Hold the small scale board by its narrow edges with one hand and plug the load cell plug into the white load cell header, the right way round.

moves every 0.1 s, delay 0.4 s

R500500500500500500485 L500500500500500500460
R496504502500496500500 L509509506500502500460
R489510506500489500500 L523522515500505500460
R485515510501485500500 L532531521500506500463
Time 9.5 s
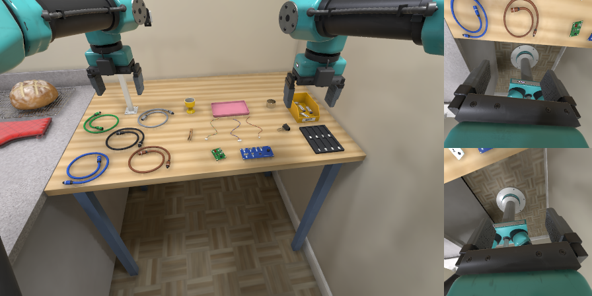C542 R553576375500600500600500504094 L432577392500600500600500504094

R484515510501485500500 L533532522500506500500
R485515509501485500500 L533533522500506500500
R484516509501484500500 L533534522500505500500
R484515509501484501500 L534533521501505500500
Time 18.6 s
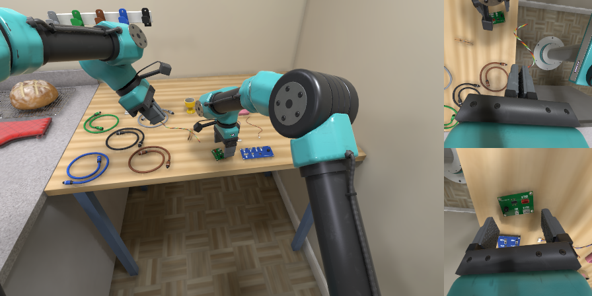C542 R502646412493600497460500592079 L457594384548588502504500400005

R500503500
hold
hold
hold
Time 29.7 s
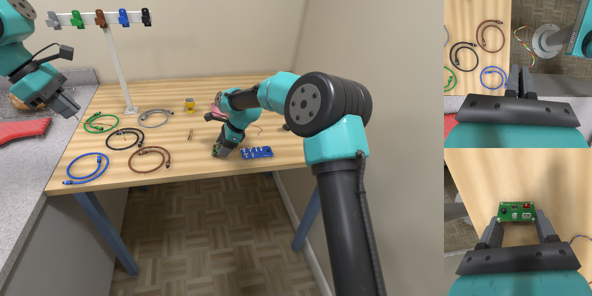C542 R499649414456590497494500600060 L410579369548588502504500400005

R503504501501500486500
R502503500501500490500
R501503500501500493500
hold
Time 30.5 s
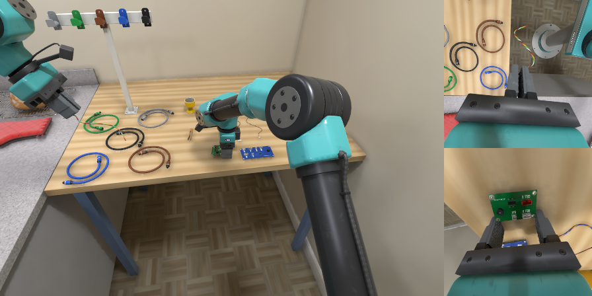C542 R504653414499600500494500600060 L410579369548588502504500400005

hold
hold
hold
hold
hold
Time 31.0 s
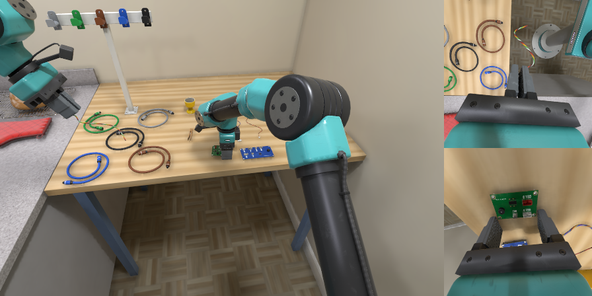C542 R504653414500600500494500600070 L410579369548588502504500400005

hold
R498499500500505503500
R496498500500509506500
R497499500500508505500
R499501500
R500501499500501501500
hold
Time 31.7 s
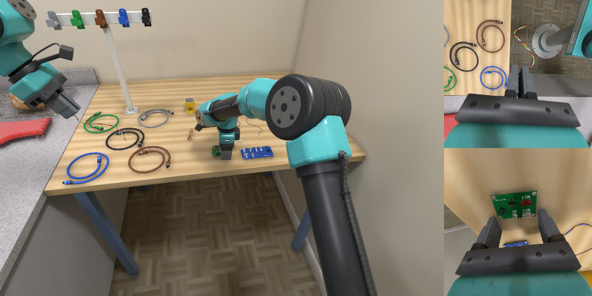C542 R504652414496600500499500600070 L410579369548588502504500400005

R500500500
R500500501500500500497
R500500500
hold
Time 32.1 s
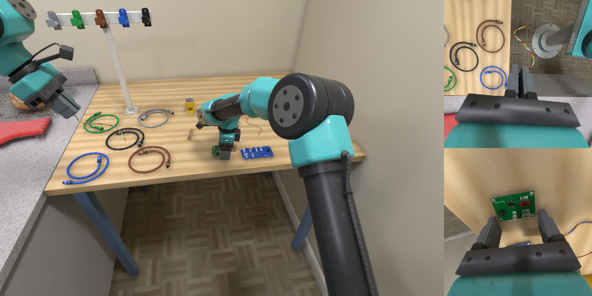C542 R503652414493600500504500600070 L410579369548588502504500400005

hold
R500500500500500500460
R500500500500500500460
R500500500500500500460
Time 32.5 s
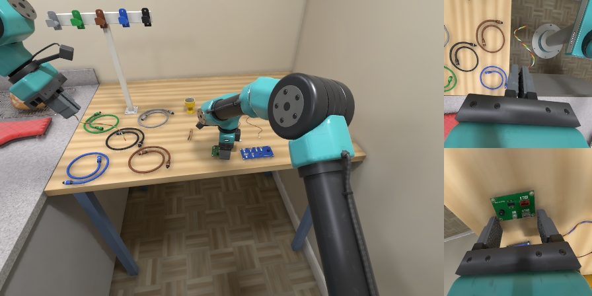C542 R503653414493600500504500600067 L410579369548588502504500400005

R500500500500500500490
R500500500500500500490
R500500500500500500490
hold
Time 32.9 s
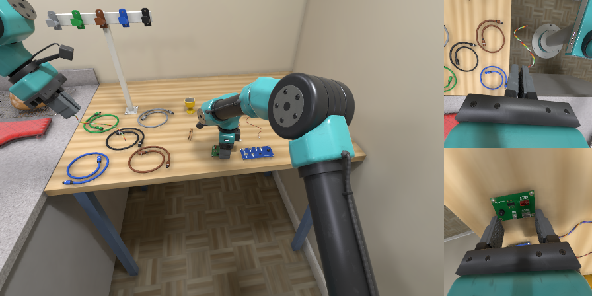C542 R503652414493600501504500600059 L410579369548588502504500400005

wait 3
R499490500 L508500504
R497479500500500501500 L518501508
R491467498500499504500 L526502512
R484461496500498507500 L531502515
R478465495500497512500 L533503515
R475472494500497515500 L534504515
R477480495500498516500 L533505514
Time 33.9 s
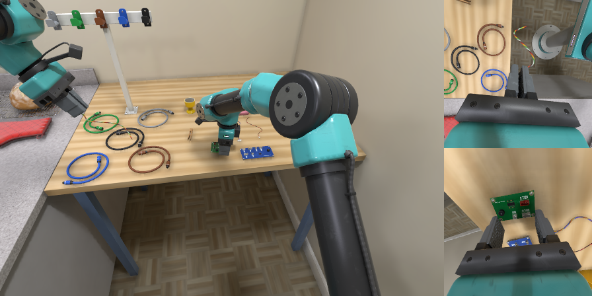C542 R502646414491600501504500600059 L415579372548588502504500400005

R478483495500499517500 L534508513500501500500
R479488495500499518500 L534510511
R481490496500499518500 L534512510
R483492496500499517500 L532514508
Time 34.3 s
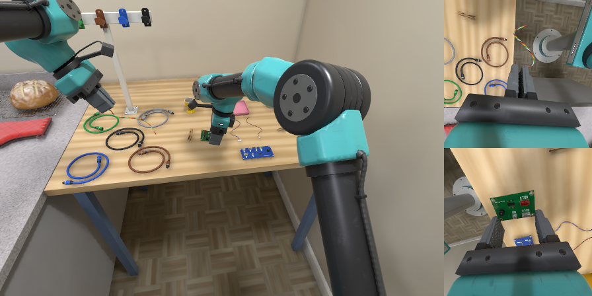C542 R494633412476597500501500600059 L428581377547588502504500400005

R484493497500499517500 L531517506
R486494497499499517500 L528519503
R487494497499499517500 L525522500
R488494497500499517500 L523524499500500499500
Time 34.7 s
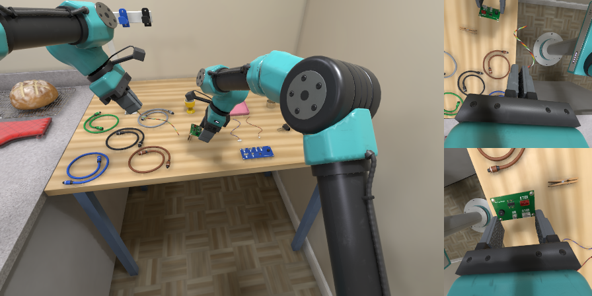C542 R483627409449586500499499600059 L445586383547588502503500400005

R489495498500499517500 L521524501501500498500
R491496499499499515500 L523525510501500496500
R493496499499499512500 L522524521500500495500
R497498500500500508500 L515516533500500495500
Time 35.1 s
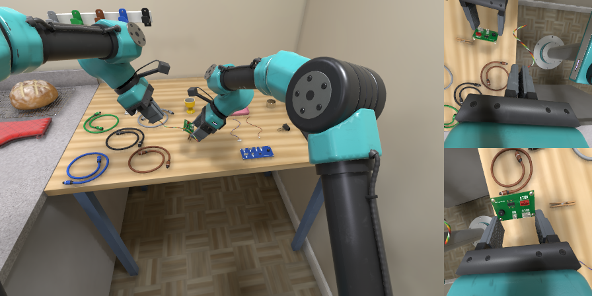C542 R478624408432573499498499600059 L456593384547588502503500400005

R500500499500500503500 L506506540501500496500
L500501538500500497500
L498498529500500497500
L498498515
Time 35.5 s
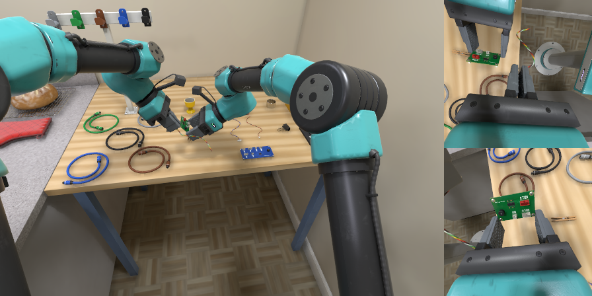C542 R473622407417556498497499600059 L466604389552585502503500400005

L500500505
hold
hold
hold
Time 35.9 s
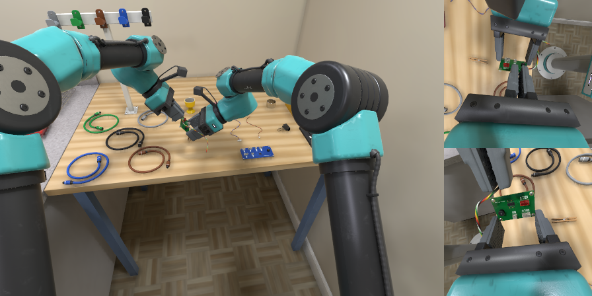C542 R473622407416554498497499600059 L467605405557582502503500400005

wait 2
L512496500500500499500
L523494500501501498500
R500500500 L523500502501501496500
L517508506500500493500
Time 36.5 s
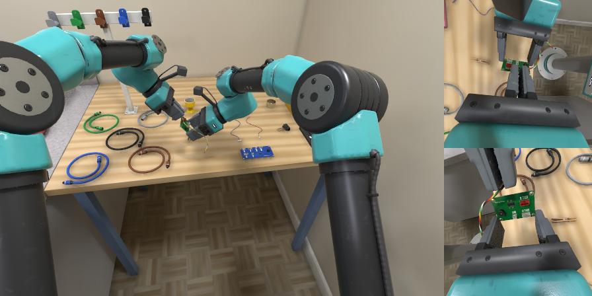C542 R473622407416554498497499600059 L467605405557582502503500400005

L513512508500500488500
L508511509501500485500
L504508508501500485500
L503506506500500488500
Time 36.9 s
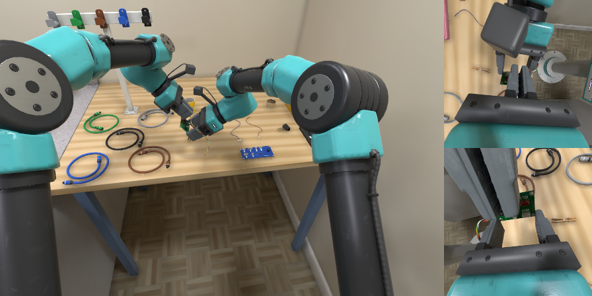C542 R473622407416554498497499600059 L474604406559581502502501400005

L501504504500499493500
hold
L501501500500500499500
hold
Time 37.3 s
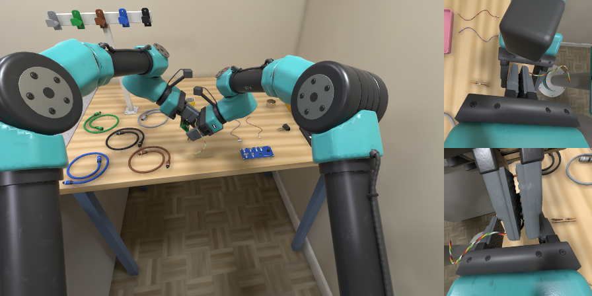C542 R473622407416554498497499600059 L479609409575566502502501400005

L500500500
hold
hold
hold
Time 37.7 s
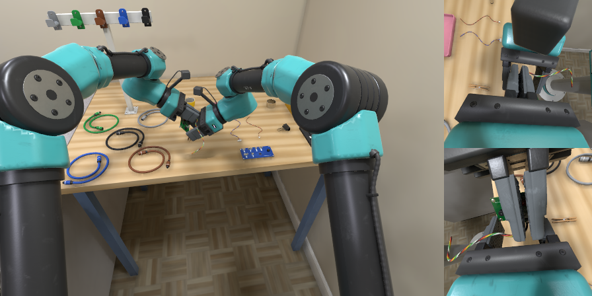C542 R473622407416554498497499600059 L479610410578562503503501400005

hold
hold
hold
hold
L499501500500500501500
L499502501
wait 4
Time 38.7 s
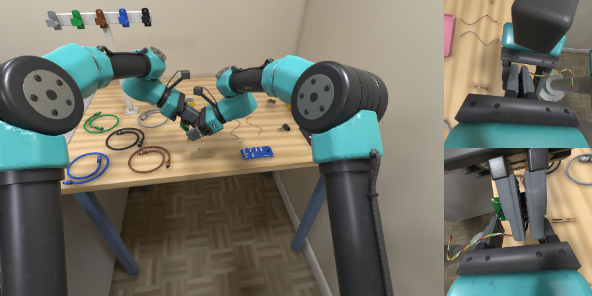C542 R473622407416554498497499600059 L479610410578563503503501400005

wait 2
L500501500
L500501500499500499500
L499502500
L498503500
L497503499
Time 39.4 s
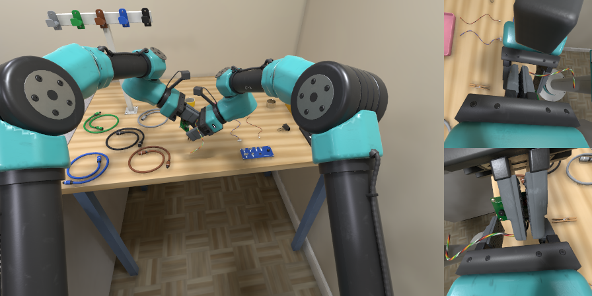C542 R473622407416554498497499600059 L479611410578563503503501400005

L496504499
L495504500
L494505500
hold
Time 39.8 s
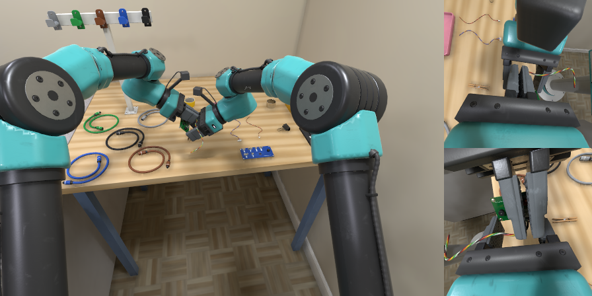C542 R473622407416555497497499600059 L478611410578562502503500400005

hold
hold
hold
hold
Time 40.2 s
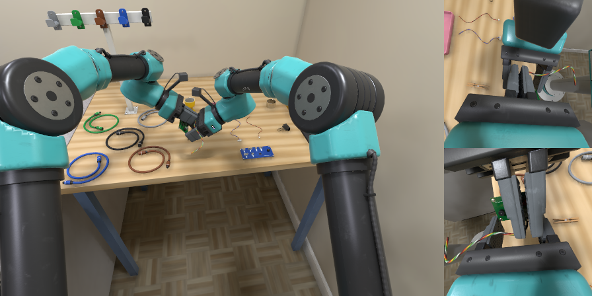C542 R472623407417555497496500600059 L477612410579561502503500400005

hold
L499501501
L501498501
L501498501
L500499500
hold
L498500500
hold
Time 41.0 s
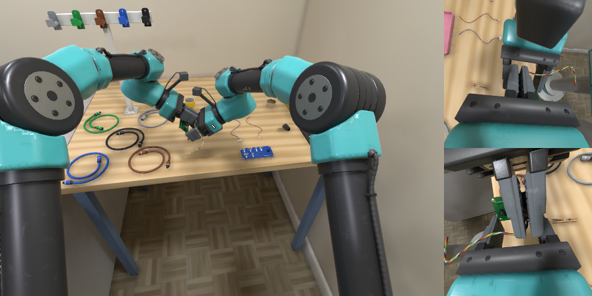C542 R473622407416555497496500600059 L478611410579562502503500400005

L498501501
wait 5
L498501501
L497502502501500501500
L496503502
L496504501
L496504500
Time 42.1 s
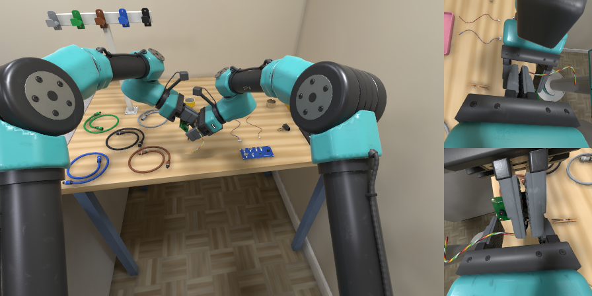C542 R473622407416555497497499600059 L478611410579562502503500400005

L496504500
L496503500
hold
hold
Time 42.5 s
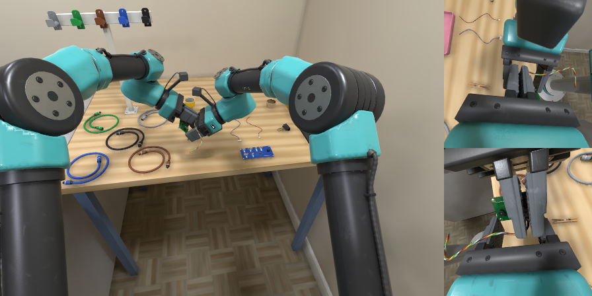C542 R472623407416555497496500600059 L478612410579562502503500400005

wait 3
L496504500500500502500
L495505500
L494505500500500502500
L494506500500500503500
L494505500
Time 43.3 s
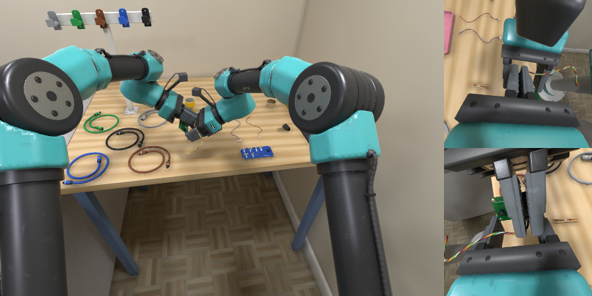C542 R472623407416555497496500600059 L477612410579562502503500400005

R504495501501501501490
R504495502501501501460
R505495502501501501460
R505496502501501501460
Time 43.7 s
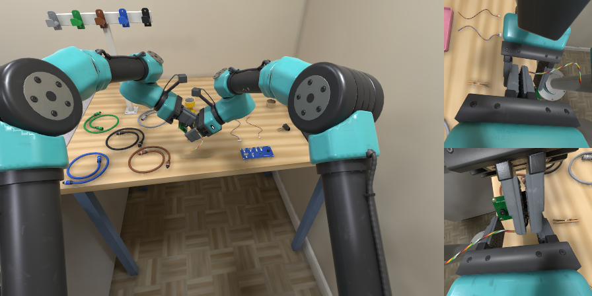C542 R472623407417555497496500600057 L476613410578563502503500400005

hold
hold
hold
hold
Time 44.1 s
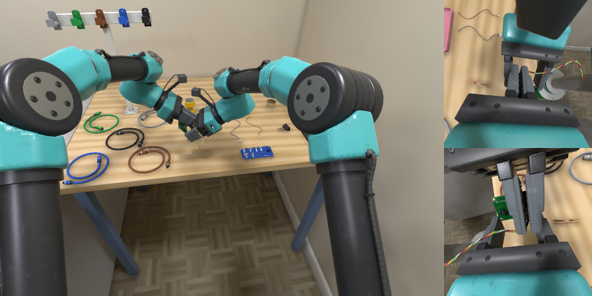C542 R472623407417555496495500600056 L476613410578563502502501400004

hold
hold
hold
hold
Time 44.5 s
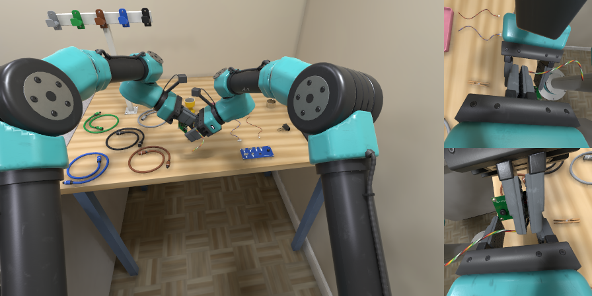C542 R472623407417555496495500600056 L476613410578563502502501400004

hold
hold
hold
hold
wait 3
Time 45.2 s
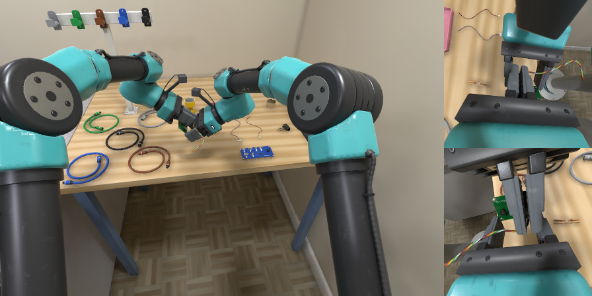C542 R472623407417555496495500600056 L476613410578563502502501400004

hold
hold
hold
hold
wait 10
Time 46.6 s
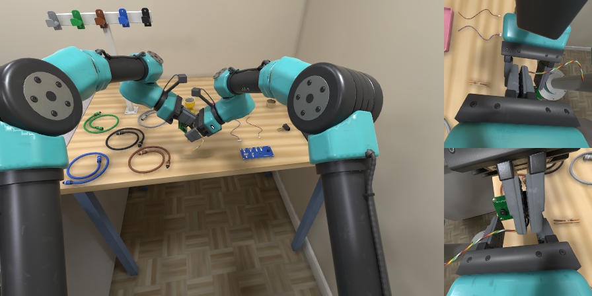C542 R472623407417555496495500600056 L476613410578563502502501400004

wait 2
L501499500500501501500
L504497500501502501500
L504497498
R502498501501501500507 L501499497
L500500496
R500500502500500500510 L500501496
hold
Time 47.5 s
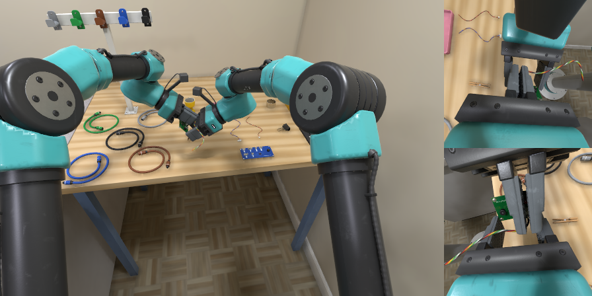C542 R473622407416554497496499600057 L477612410577564502501502400004

L500500498
hold
hold
R501499501500501500490
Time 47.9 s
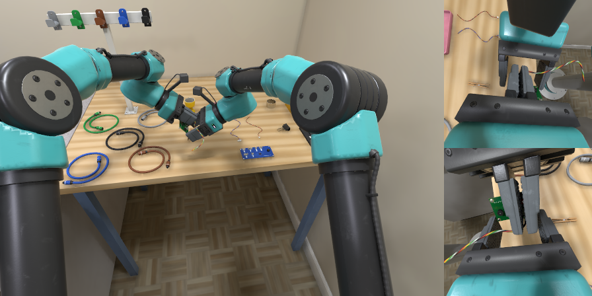C542 R473622407416555497496499600067 L477612409577564502501502400004

hold
hold
L500501498
hold
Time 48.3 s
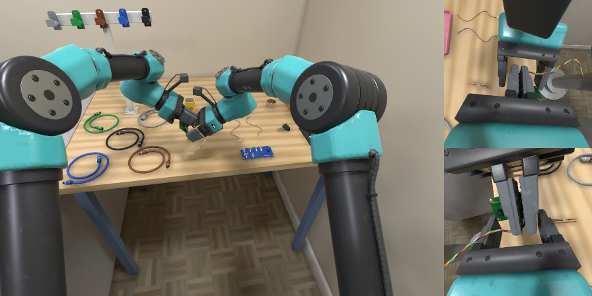C542 R473622407416555497496499600067 L477612409577564502501502400004

R501499503500501501503
hold
R501500502
hold
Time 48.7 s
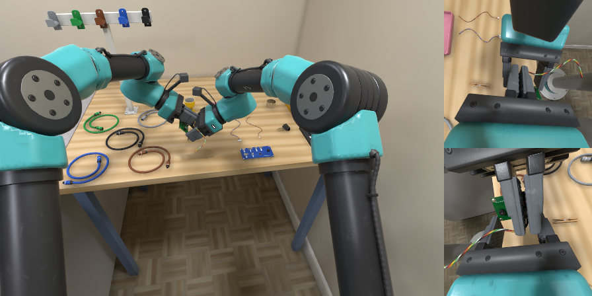C542 R473622406416555497496499600059 L477612410577564502501503400004

hold
hold
hold
L501499499
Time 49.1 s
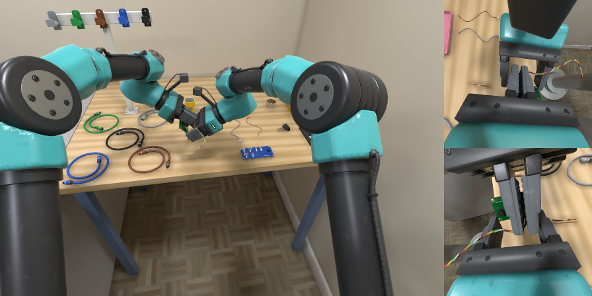C542 R473622407416554497496499600063 L477612409577564502501503400004

L502498499500500499500
L503498499
L503498499500501499500
L503497500500501498500
L503497500
L502498500500501499500
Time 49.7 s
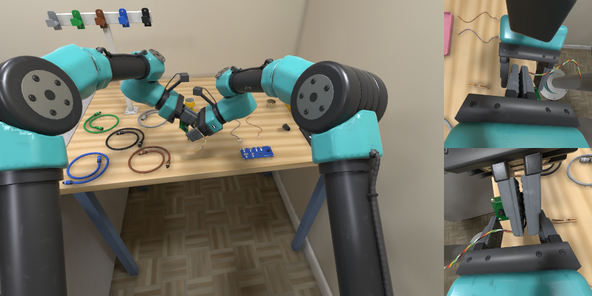C542 R473622407416554497496499600063 L478612409577564502501503400004

L502499500
hold
hold
hold
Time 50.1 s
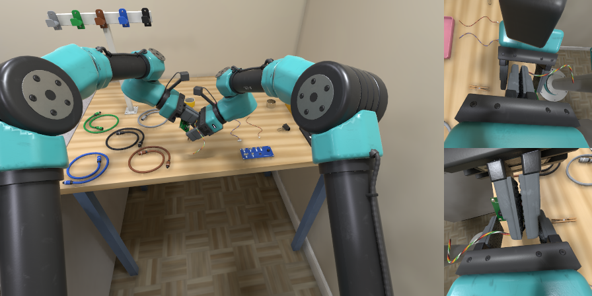C542 R473622407416554498496499600062 L479611409579562502500503400004

L500499499501501499500
L501498499502503499500
L501499499503503499500
L501500499503503499500
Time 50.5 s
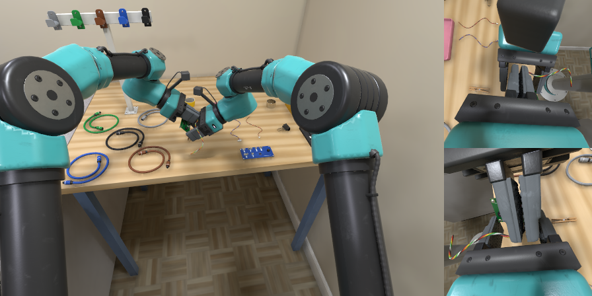C542 R473622407416554498497499600062 L479610409579561501499503400004

L500499499502503499500
hold
L500500500
R500500500500500500460
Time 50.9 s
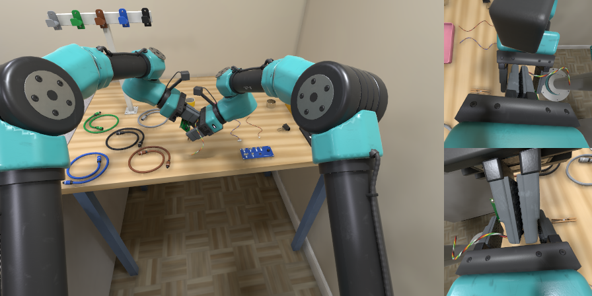C542 R473622407416554498497499600062 L480610409580560501496506400004

R500500500500500500460
R500500500500500500460
R500500500500500500490
R500500500500500500490
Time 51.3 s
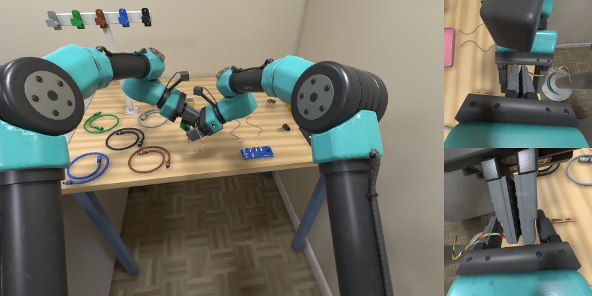C542 R473622407416554498497499600062 L480610409580560499493508401004

R500500500500500500490
hold
hold
L499501500501501501500
L498502500
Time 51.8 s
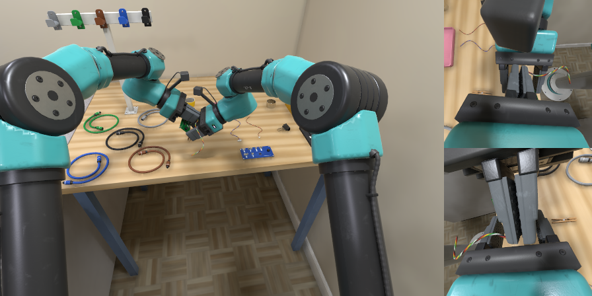C542 R473622407416554498497499600058 L480610409580560499493508401004

L497503500501501501500
L496504499502502501500
R502498500500500500500 L495505500
L495505501
L495504501
hold
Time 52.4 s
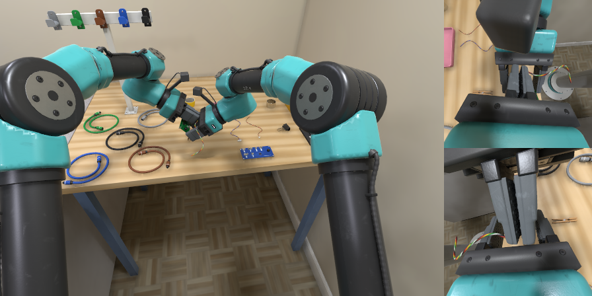C542 R473622407416554497496499600058 L479610409580560499492509401004

hold
hold
L496504501500499502500
L495505501
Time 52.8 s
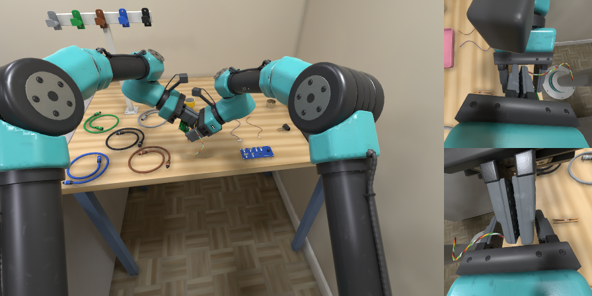C542 R472623407417555497496500600058 L479611409580560499490511401004

R504495501 L494505501
L493505501
hold
L496505501500500502500
L496504501
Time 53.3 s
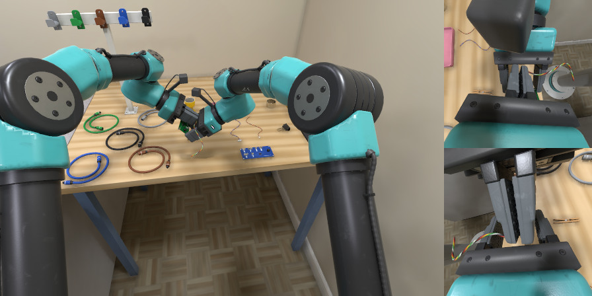C542 R472623407417555497496500600058 L478612409580560499491511401004

hold
L496504500
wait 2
L499501501
L502498500500500501500
L504496500500500500500
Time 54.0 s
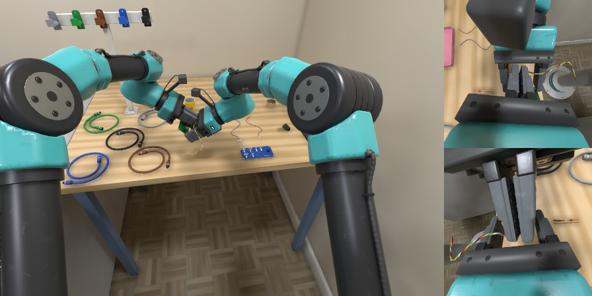C542 R472623407417555496496500600058 L478612409580560499491511401004

L504496500
L503497499
hold
hold
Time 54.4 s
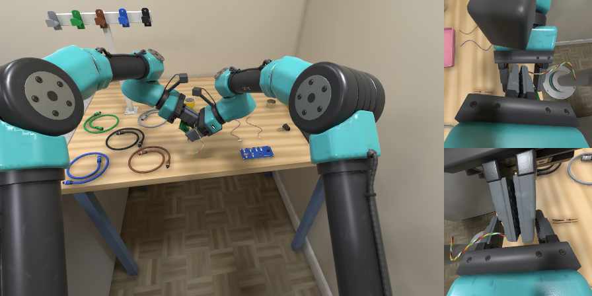C542 R473622407416555497496499600058 L479611409580560499491511401004

L500501500
R499501501500500500510
R499501501500500500507 L499501500
R500500500
hold
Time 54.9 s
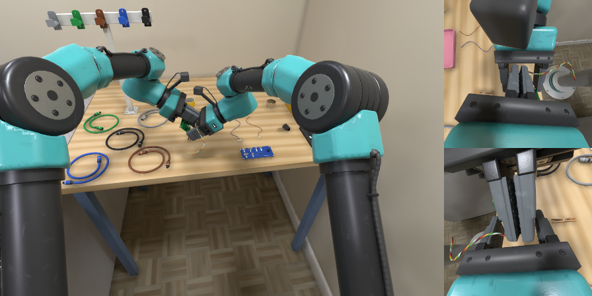C542 R473621407416554498496499600058 L479610409580560499491511401004

L500500501499500501500
L500502502497496503500
L499503503494491505500
L499503503493490506500
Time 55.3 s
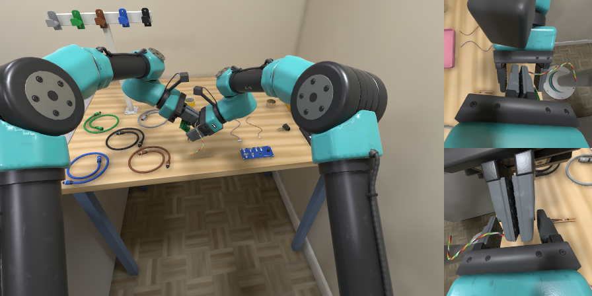C542 R473622407416554498496499600065 L479610409580560499491511401004

L499503503494492505500
L500502502496495503500
hold
hold
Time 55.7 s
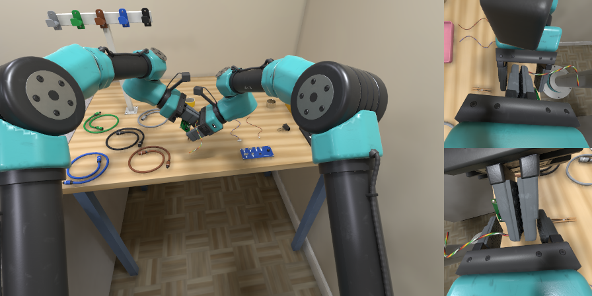C542 R473622407416554498496499600065 L479611409577564501497505400004

hold
R500500500500500500460
R500500500500500500460
R500500500500500500460
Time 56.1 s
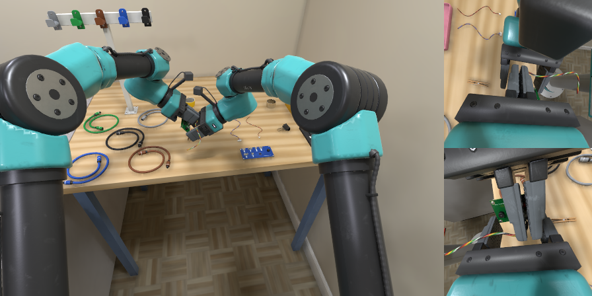C542 R473622407416554498496499600065 L479612410574568503505499400004

R500500500500500500490
R500500500500500500490
R500500500500500500490
hold
hold
